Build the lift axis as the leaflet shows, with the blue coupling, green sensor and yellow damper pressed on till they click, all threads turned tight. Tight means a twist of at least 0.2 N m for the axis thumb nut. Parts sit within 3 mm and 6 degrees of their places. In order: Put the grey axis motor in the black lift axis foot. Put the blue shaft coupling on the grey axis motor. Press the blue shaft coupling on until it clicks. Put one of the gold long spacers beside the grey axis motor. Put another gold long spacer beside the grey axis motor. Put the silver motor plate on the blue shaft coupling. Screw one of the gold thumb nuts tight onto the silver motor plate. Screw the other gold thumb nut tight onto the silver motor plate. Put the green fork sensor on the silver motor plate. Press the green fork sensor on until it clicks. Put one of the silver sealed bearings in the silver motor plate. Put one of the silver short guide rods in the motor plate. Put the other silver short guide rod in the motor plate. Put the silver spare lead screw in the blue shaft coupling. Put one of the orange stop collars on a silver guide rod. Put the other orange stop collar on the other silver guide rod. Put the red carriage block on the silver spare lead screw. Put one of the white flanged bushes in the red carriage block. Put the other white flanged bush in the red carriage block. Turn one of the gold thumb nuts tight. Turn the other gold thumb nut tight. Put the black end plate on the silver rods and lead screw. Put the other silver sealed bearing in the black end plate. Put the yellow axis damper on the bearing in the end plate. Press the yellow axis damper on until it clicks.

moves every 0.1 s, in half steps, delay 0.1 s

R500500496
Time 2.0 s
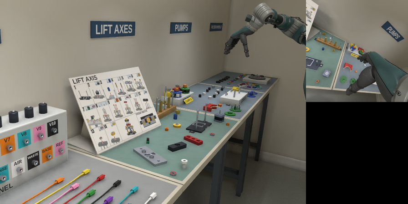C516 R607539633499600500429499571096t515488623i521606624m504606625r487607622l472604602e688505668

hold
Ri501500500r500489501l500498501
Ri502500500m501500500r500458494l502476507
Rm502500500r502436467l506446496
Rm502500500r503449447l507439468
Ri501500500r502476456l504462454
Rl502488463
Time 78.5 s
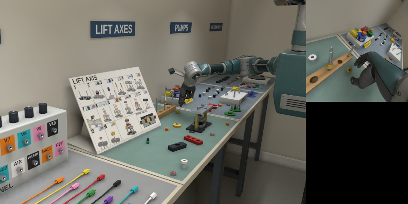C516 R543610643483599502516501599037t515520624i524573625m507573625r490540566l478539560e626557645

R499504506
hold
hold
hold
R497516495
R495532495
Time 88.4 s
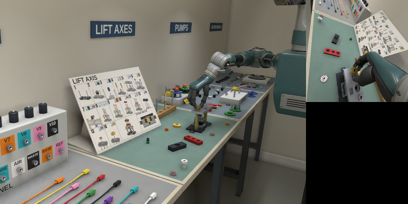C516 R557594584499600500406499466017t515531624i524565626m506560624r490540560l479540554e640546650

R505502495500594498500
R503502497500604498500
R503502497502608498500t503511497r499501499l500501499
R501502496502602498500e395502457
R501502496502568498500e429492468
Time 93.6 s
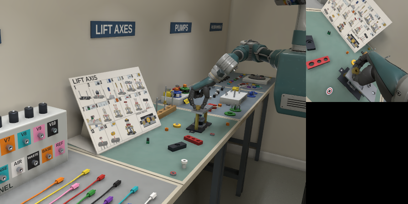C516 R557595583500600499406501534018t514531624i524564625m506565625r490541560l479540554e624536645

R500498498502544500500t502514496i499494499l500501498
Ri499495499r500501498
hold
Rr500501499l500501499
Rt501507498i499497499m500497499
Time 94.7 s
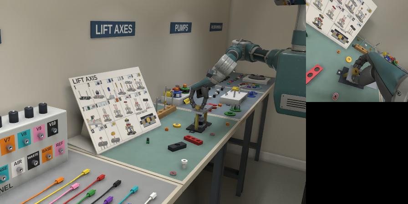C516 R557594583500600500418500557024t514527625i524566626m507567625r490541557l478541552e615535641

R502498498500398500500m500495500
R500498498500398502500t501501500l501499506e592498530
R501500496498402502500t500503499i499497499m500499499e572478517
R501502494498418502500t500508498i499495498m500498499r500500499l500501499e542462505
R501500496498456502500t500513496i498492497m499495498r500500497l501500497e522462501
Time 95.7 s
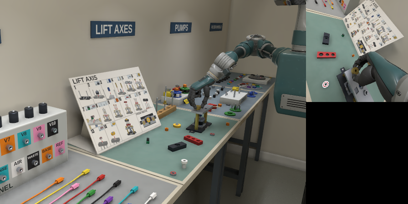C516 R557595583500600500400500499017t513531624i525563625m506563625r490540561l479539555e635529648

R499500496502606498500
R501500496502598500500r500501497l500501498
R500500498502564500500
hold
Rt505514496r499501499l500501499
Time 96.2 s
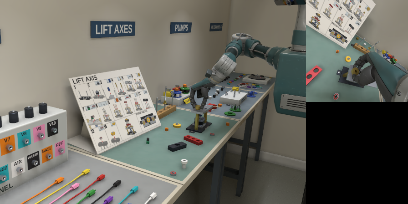C516 R557594583500600500425500566018t513530624i524563625m506563625r491541557l479540552e614528639

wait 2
Rt503514496r500501499l500501499
Rt501507498i499496499m500498499
Rt499500500i500499500m500499500r500499500l500499500
R501498496500498500500t500499500i500501500m500501500r500499501l500499501
Rt501499500i500502500m500502500
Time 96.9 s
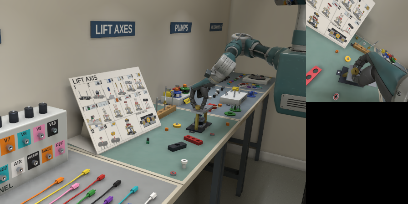C516 R557594583500600500425500566020t513528624i524563626m506563625r490541556l478541551e613528639

R501498496500476500500t501499500i500503500m500503500
R501498496500440500500t501498500i500503500m500503500
R502498498500412500500t501501500i500494500m501501500r500499509l501498508
R504500499500400502500i500494500e598502537
R502500498500398502500i500493499m501500500l501499506
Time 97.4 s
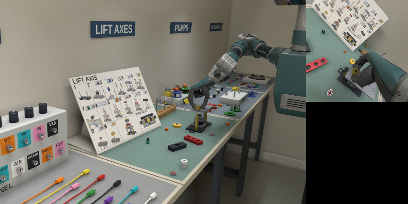C516 R557594583501600501404501527023t515527624i524564626m506566625r490540562l478539556e623529644

R501502496498402502500t501504499i499497498m500499500e570486517
R501502496498418502500t501510498i498494498m499496499r500501498l500501498e542464503
R501498496t501514496i498492497m499494498r500500497l501500497
R501498496500500502500t501514496l501500497
R503500497500546500500t500511497i499492498m500496499r500500497l501501497e487524501
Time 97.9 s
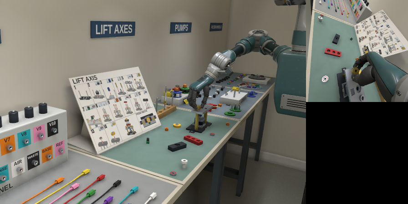C516 R557595583500600501406500465019t515530624i524563626m506564625r490540563l479539557e637523647

R501500496500580500500t501509498i499493498m500497499r500500497l501500498
R501500496500598500500l500500498
R500500498502604500500t503510498i499492498m500495499r500500497l500500498
R500500498502606498500t503512497i499491498m500495498l500500498
R501500496502594498500t503513496m500495498r500501497l500501498
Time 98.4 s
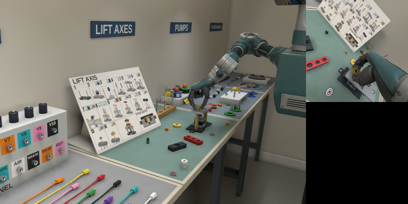C516 R557595583500600500408500538018t514530624i525563626m506564625r490540559l479540554e625527644

R501500496502556500500i498491497l500501498
R500500498502520500500i498492497
R502498498r500501499l500501499
Rt504509498i498494498m500497499l500501499
Rt502506499i499496499m500498499
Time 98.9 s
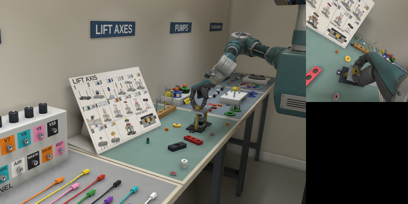C516 R557595583500600500426500567018t514530624i525563626m506564625r490541557l478541552e612527638

Rt500501500i500499500m500499500l500499500
R500498498500498500500t499500500i501500500m500501500r500499501
Rt499499500i500501500m500501500
R500496498500486500500t500498500i500502500m500502500
R502496498500452498500t500498500i499502500m500503500e551494527
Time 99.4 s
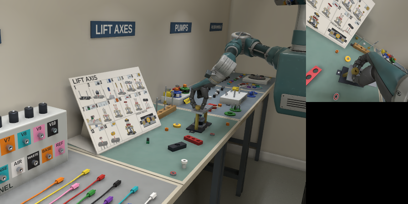C516 R557595583500600500425500566021t513528624i525564626m506565625r491541557l478540551e612527638

R502498498498418500500t502501500i499494499m500497500r499500509l501499508
R504498499498400500500
R502498498500396502500t501501500i499498499e595504533
R503500497500400502500i499499499m500495500r500500502e577490521
R503502495498410500500t500505499i499495499m500499500e551476509
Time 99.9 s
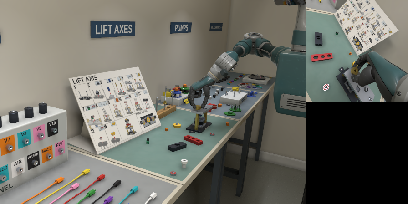C516 R557594584501600502401501489021t515528624i524566626m506563625r490540566l479539559e634526647

R501500494498442502500t501510497i499491498m500497498r500500497l500500498e526476502
R501500494498482502500t501515496i498488497m500495497
R504502493500530500500t502514496r500500497l501500497e495522505
R504502493500568498500r500500497e470528498
R503500495500592498500m500495498l501501498
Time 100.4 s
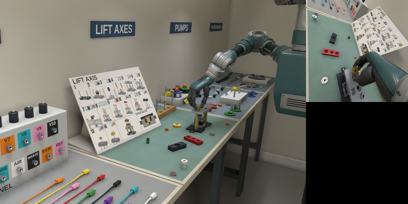C516 R557595584500600501402501479018t513530624i524564626m506563625r490540563l479539557e636524647

R501500494500602500500r500500497l500500498
R501502494502606500500
R501500494502604500500t505513496r500501497l500500498
R501500494502574500500
R501500496502534500500r500501497l500501498
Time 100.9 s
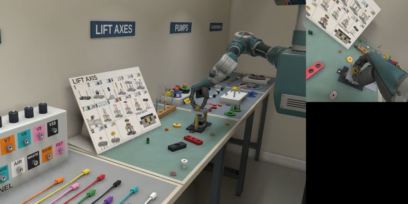C516 R557594583501600500421501561018t513530624i524564626m506562624r490541559l479540554e617526641

hold
R501500496
Rt504510498i499492498m500498500r500501499l500501499
Rt504509498
Rt502506499i499495499m500499500
Rt500501500i499499500r500499500l500499500
R501500496500498500500t500499500i500501500m500500499l500499501
R501498496500496500500t500499500i500501500m500501500
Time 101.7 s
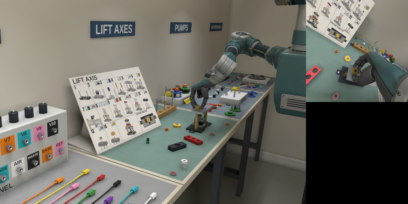C516 R557594583500600500425500567019t514529624i524564626m506563625r490542557l478541552e612526638

R501498496500482500500t500498500i500502500m500502500
R499498496498448500500t500498500i500502500m500503500e554496526
R501498496498416500500t502505500i499496499m500501500r500499509l501499507
R502498498500400502500i499496499
R502498498500398502500t501505500i500497499m500501500l501499506
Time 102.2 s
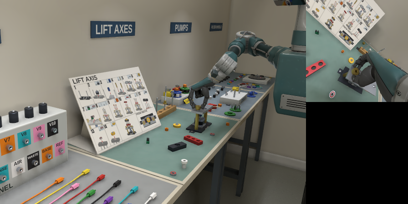C516 R557594583501600500408501538023t514527624i524566626m506566625r490540559l478540554e622526643

R500500498498404502500t500502499i500497499m500499499e570488517
R498502498498414502500t499506498i499493498m500496499r500501499l500500499e546472506
R498500498500448502500t500512496i499491498m500493498r500500497l501500497
R498500498500488502500t500513496
R501502496500532500500t500514496i499493498r500500497l501501497e493520503
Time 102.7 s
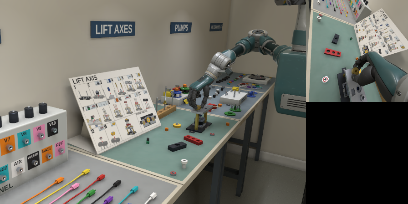C516 R557595583500600501406501465019t515530624i524563625m506564624r490540564l479539558e636523647

R501502496500568498500r500500497
R500502498500592498500l500500498
R500500498502602500500t503513496r500500497l500500498
R500500498502606500500
R500500498502604500500m500494498r500501497l500501498
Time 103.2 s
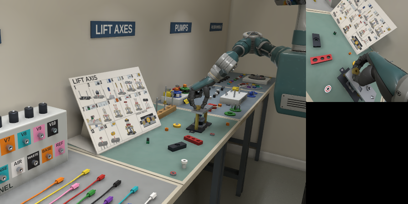C516 R557595583501600499402501522018t513531624i524562625m506565625r490540560l479540555e627526645

R500500498502572498500
R500500498502532498500
R502500498r499501499l500501498
hold
Rt503511497i499494498m500495498
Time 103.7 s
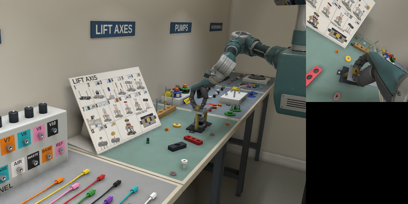C516 R557595583501600500426501567018t514531624i524563625m506564625r490541557l479541552e612526638

Rt501505499i499497499m500498499l500500501
R500500498500498500500t499500500i500501500m500501500r501499501
R500498498500496500500t499499500
R502498498500494500500t500498500i500502500m500502500
R500498498500466500500t500498500i500502500m500502500
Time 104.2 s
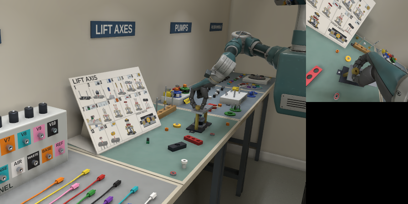C516 R557595583501600500425501566021t514529624i525564625m506566625r491541558l478541552e612526638

R501498496500430500500t501500501i499500500m500499501r499500506l501498506
R503496497500406502500t501500500m500496501r499500508l501498507e595502543
R502496498500398502500
R500500498498400502500t501502500m500499500e584496526
R501502496498404502500t501506499i500497499m500498498e561486513
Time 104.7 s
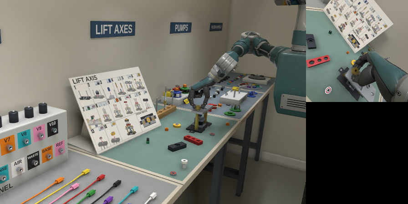C516 R557594583501600501401501513022t515528624i524566626m506565626r490540565l479539559e629526645

R499500494498426502500t501512497i499494498m500496497r500500497l500500498e534474503
Rt501515496i499492498m500493497
R501498494500510502500t501511497i499494499m500495499l501500497e503510503
R501500494500556500500t500510497i499495499m500496499r500500497l501501498e485528503
R501500494500586500500t501511497l501501498
